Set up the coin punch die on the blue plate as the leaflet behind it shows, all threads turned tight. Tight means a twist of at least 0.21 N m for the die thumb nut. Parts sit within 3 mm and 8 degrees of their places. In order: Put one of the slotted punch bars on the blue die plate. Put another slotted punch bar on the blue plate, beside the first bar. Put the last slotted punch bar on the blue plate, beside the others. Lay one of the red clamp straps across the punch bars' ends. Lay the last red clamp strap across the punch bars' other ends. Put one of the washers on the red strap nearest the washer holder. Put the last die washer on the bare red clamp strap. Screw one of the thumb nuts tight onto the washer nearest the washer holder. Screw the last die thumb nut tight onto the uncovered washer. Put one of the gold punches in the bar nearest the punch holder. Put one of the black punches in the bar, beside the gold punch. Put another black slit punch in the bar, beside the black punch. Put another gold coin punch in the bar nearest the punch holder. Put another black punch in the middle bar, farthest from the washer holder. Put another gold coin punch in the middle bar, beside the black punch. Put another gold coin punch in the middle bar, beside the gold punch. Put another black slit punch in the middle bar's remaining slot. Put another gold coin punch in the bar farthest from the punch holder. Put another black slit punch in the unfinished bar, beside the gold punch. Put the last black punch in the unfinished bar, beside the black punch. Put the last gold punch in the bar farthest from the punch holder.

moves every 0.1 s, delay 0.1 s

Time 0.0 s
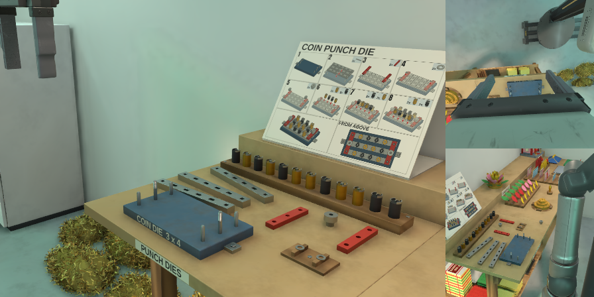C517 R434518400500600500430500572110e365440454

hold
B500495500
B500484500
B500469500
B500456501
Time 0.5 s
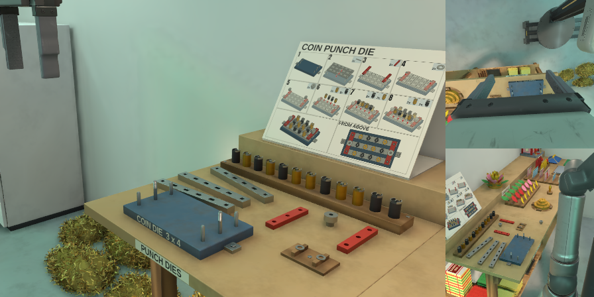C517 R436518398500600500430500572110e367440452

B500447501
B500443501
B499444501
B499451500
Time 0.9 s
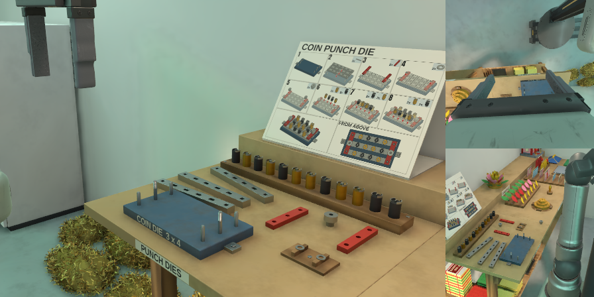C517 R454519380500600500430500571110e382440437

B500462500
B500477500
hold
hold
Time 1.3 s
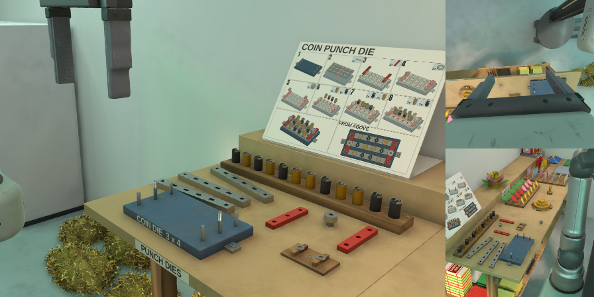C517 R464519369500600500430500571110e394440424

hold
hold
hold
R500500502500501500460
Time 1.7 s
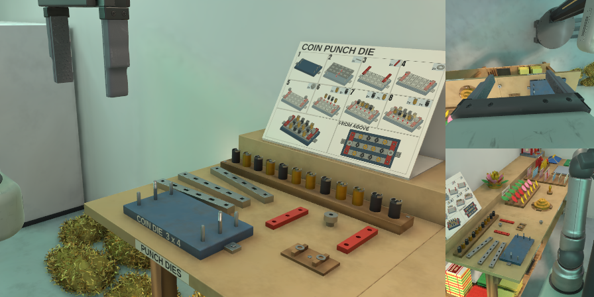C517 R463518370500600500430500571110e394440424

R502500509500504500460
R505501520500507500460
R509508532500511500464
R511517541500515500500
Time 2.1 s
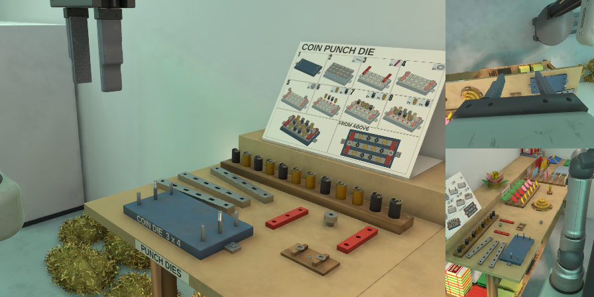C517 R465519376500600500436500577049e392440425

R512521545500517500500
R512522546500517500500
R512524546500517500500
R511524545500517500500
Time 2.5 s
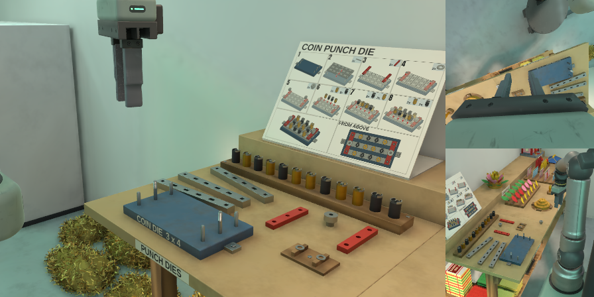C517 R469527393500600500454500589036e391439428

R511524545501516500500
R512524544501516500500
R512524544500517500500
R511525545500517499500
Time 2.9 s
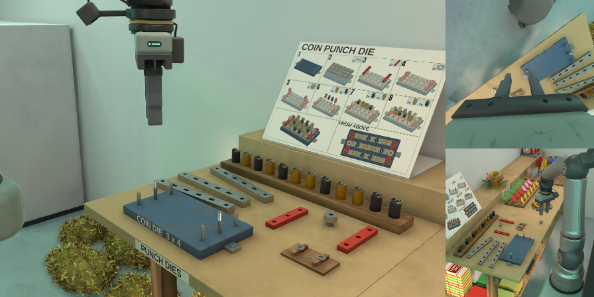C517 R474538413500600500478500597036e394440430

R511525544500516499500
R511525544501516500500
R511525544501517500500
R511525544500517500500
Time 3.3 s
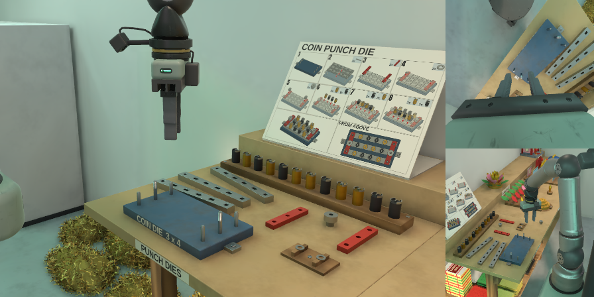C517 R479550435500600500506500600036e402442433

R511525544500516500500
R512525544500516500500
R511525543501516499500
R511526543501516499500
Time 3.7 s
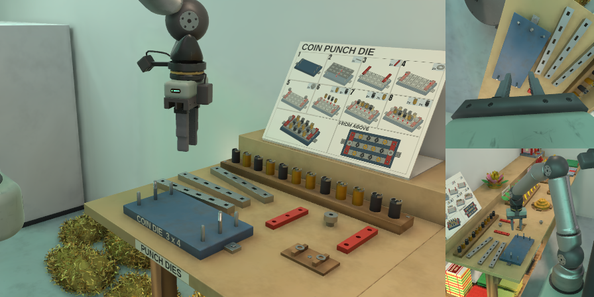C517 R484562455499600499530501595036e413445440

R511526543500516500500
R512526544500516500500
R511526543500516500500e524518523
R511527542501516499500
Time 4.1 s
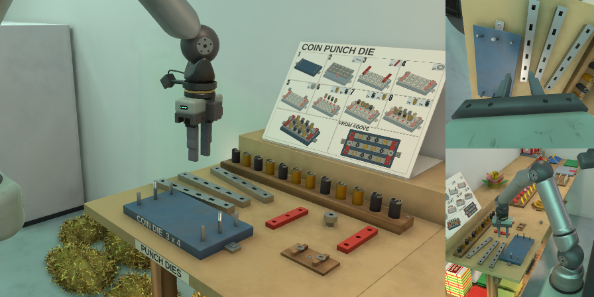C517 R488573474499600500553501585036e424452450

R510526539501515499500
R508523535500513500500
R507518526500510500500
R504513516500506500500
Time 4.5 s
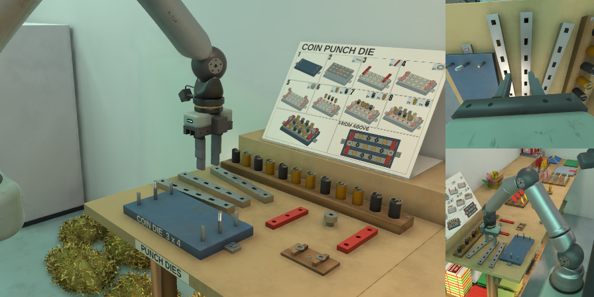C517 R491583489500600500568500573036e433461462

R502506507
R501502502
hold
hold
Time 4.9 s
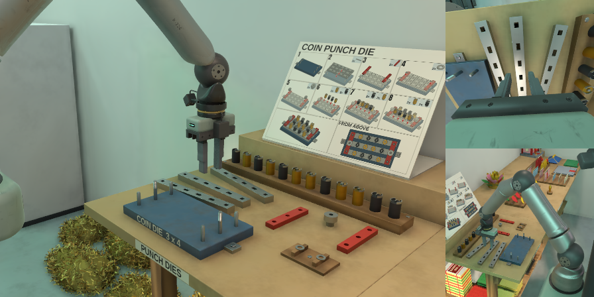C517 R493587493500600500572501569036e435464465

R501507499
R503515498500501499500
R503520498
R500519499500500500500
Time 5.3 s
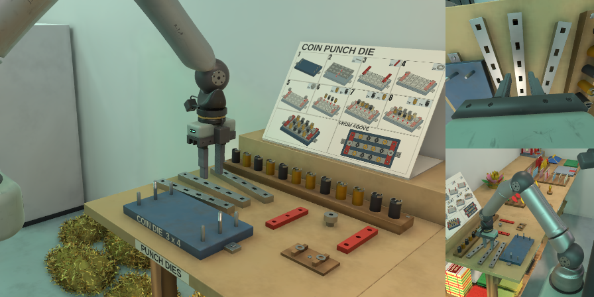C517 R493590493500600500572500569036e437466466

R500517500
R500514500
R500510500
R500507500
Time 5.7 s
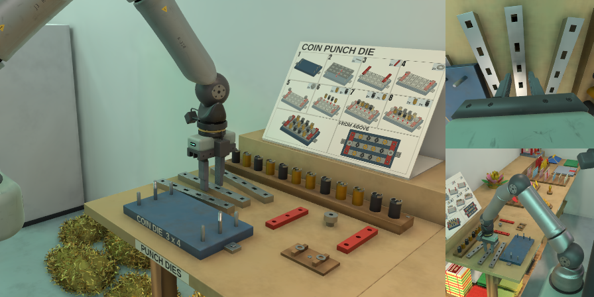C517 R493598493500600500572500569036e440470468

hold
hold
hold
hold
R500500500500500500464
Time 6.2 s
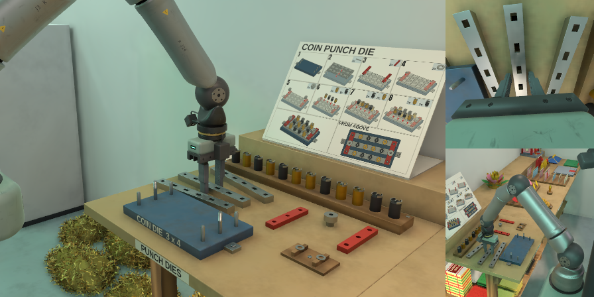C517 R493599493500600500572500569036e441471468

hold
hold
hold
R500498500
R500491499
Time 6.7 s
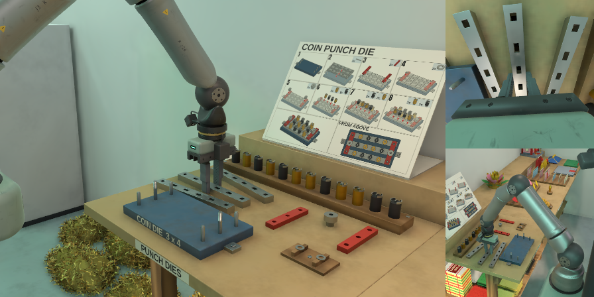C517 R494599493500600500572500569026e441471468

R499481497
R498474486
R497472473
R495474462
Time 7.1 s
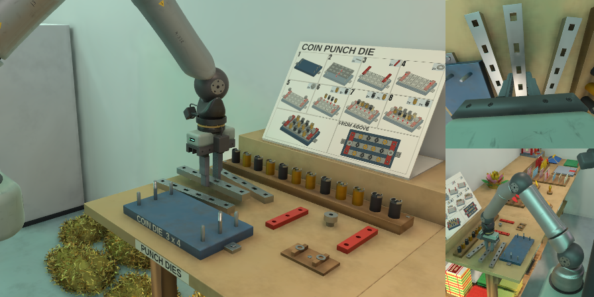C517 R493594492500600500572500569026e438467465

R494478458
R494482456500499500500
R494485456
R494491459
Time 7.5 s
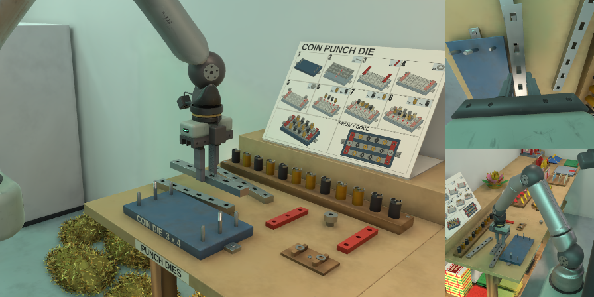C517 R491584472500600500572500569026e432458454

R495498466
R497506480
R499510493
R500507499
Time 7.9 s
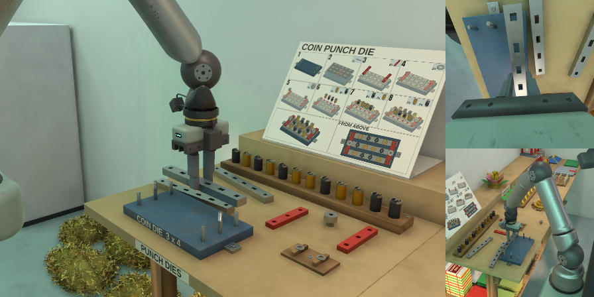C517 R489583458500600500572500570026e431456448

hold
hold
hold
hold
hold
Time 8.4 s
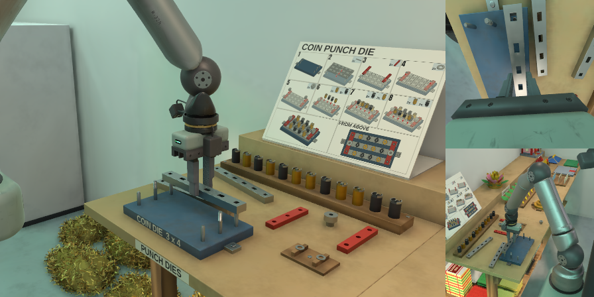C517 R489586458500600500572500570026e432457448

R500499500
R500502500
R500503500
R500503500
R500503500
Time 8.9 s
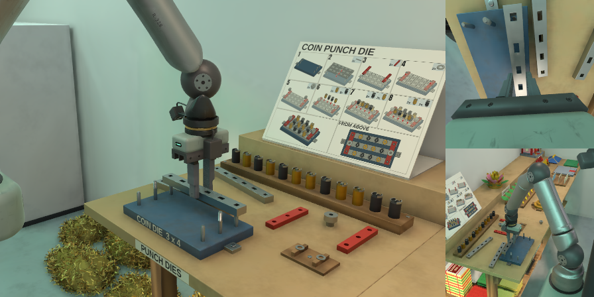C517 R489587458500600500572500570026e433457448

R500504500
R500504500
R500503500
R500503500
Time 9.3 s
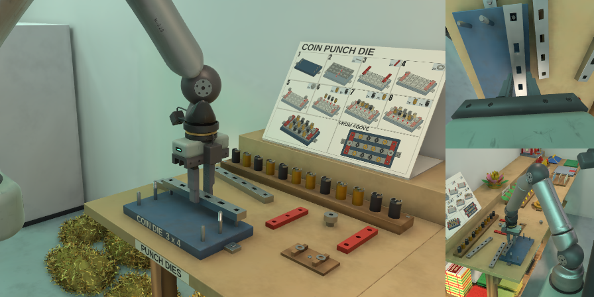C517 R489590458500600500572500570026e435459448

R499503500
R499503500
R500503500
R500503500
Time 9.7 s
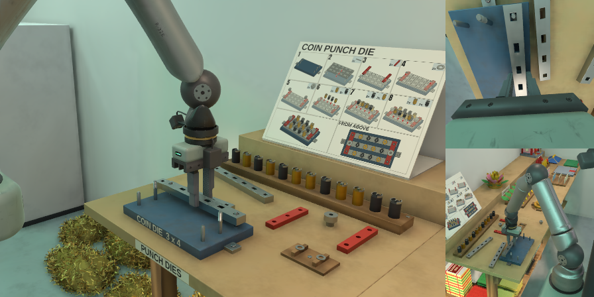C517 R489592458500600500572500570026e436460449

R500503500
R500503500
hold
hold
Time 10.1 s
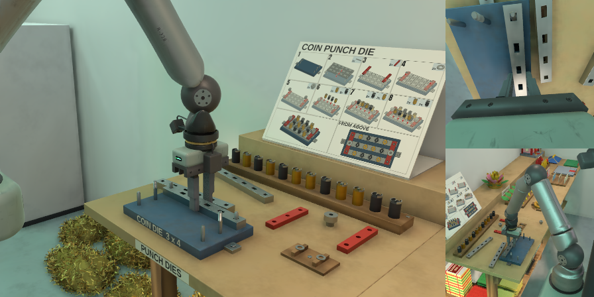C517 R489594458500600500572500570026e438461449

hold
R500500500500500500510
R500500500500500500506
hold
hold
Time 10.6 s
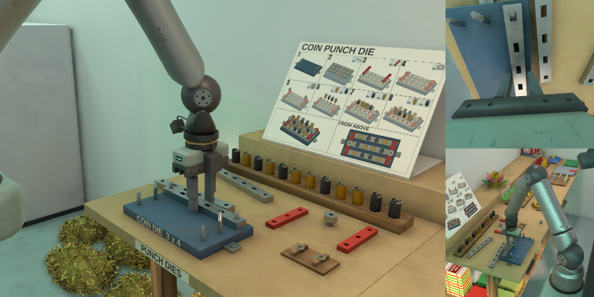C517 R489594458500600500572500570032e438461449

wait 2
R499489500500500500504
R500478501e487489493
R503474506500501500500e486489495
R507478512e490493503
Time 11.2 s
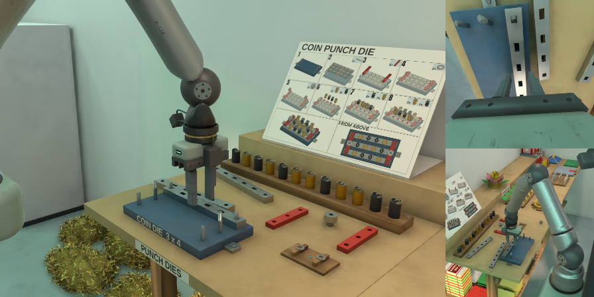C517 R489589458500600500572500570036e435459448

R513486526500503500500
R519494538500505500500
R522501545500505501500
R522504546500505500500
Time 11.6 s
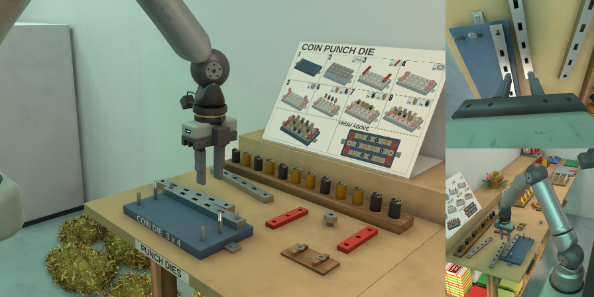C517 R495583469500600500575500566036e434459453

R522506546500505500500
R522508545501505500500
R522509542501505500500
R519509537500505499500
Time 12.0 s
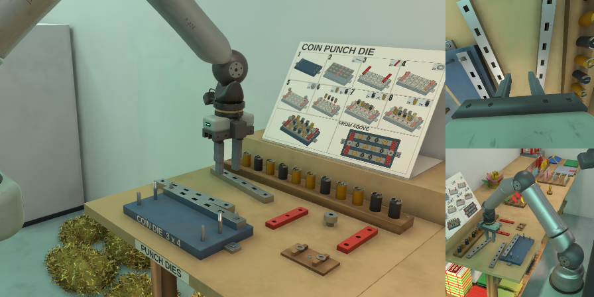C517 R504585489499600500580501560036e440468464

R513509527500503499500
R508509516
R504505507500501500500
hold
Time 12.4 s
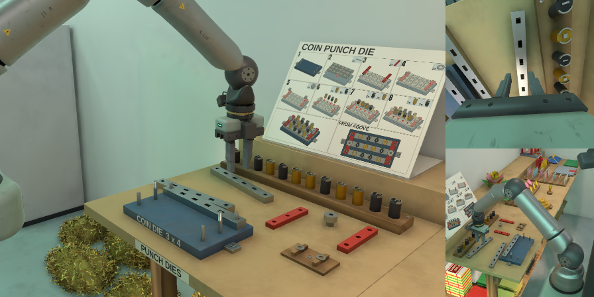C517 R510589501500600500583500556036e444476472

R500500500
hold
R500502500
R500508500
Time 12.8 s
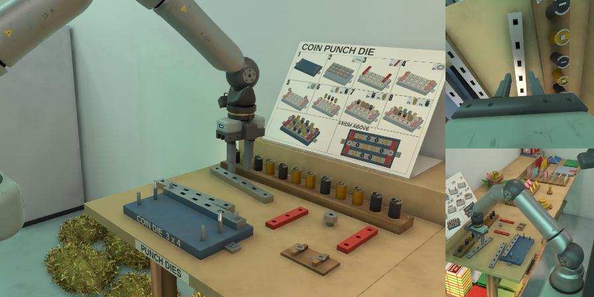C517 R510589502500600500583500556036e444477472

R500515500
R500517500
R500516500
R500514500
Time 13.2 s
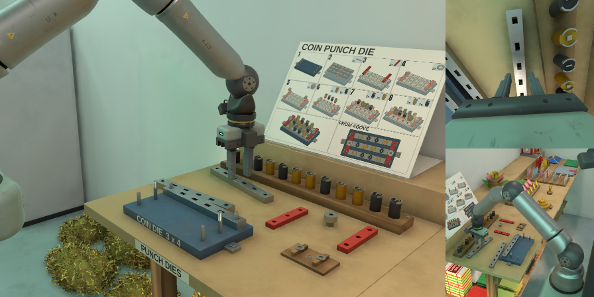C517 R510594502500600500583500556036e446480473

R500509500
R500504499
hold
R500500500
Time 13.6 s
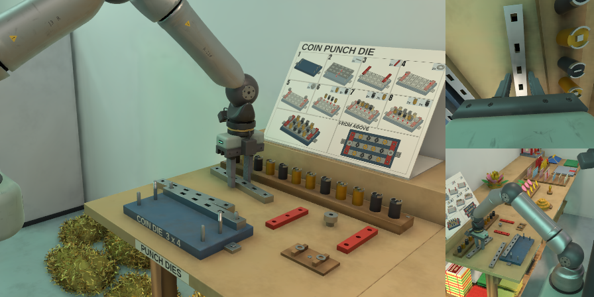C517 R510599502500600500583500556036e447482474

hold
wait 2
R500500500500500500464
hold
hold
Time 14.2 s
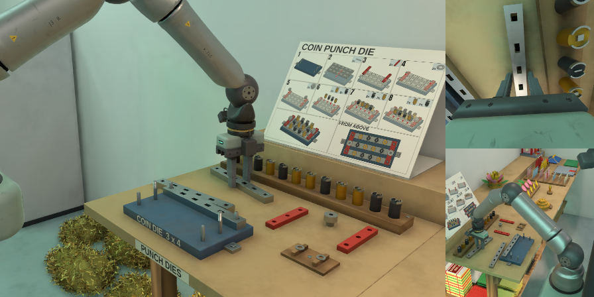C517 R510599502500600500583500556025e447482474

hold
R500495499
R499486498
R495477491501499500500
R488474479501498499500
